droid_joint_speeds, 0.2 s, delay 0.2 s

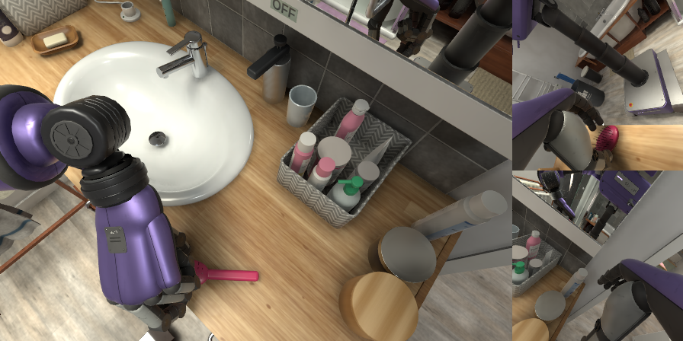R joints 66 31 -57 90 40 -83 46, 919 -247 271, 0 0 -100, 100 0 0, 168, tips 26 -18 216, 37 182 218, 7 183 219, -22 184 213, -49 181 180. L joints 39 39 -49 99 92 -84 -104, 599 190 43, 22 -28 -93, 78 63 0, 67, tips 26 -37 217, 41 -130 219, 11 -130 219, -17 -70 115, -38 -68 104. Torso joints 617. Camera 648 45 660, 34 26 -90, 66 -75 3

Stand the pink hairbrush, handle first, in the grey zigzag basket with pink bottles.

[0.00, 0.00, 0.00, 0.00, 0.00, 0.00, 0.00, 0.00, 0.000, 0.000, 0.000, 0.000, 0.000, 0.000, 0.000, 0.000, 0.000, 0.000, 0.000, 0.000, 0.000, 0.000, 0.000, -0.01, 0.00, 0.00, -0.02, -0.01, 0.01, -0.02, 0.58, 0.000, 0.000, 0.000, 0.000, 0.000, 0.000, 0.000, 0.000, 0.000, 0.000, 0.000, 0.000, 0.000, 0.000, 0.000, 0.000]
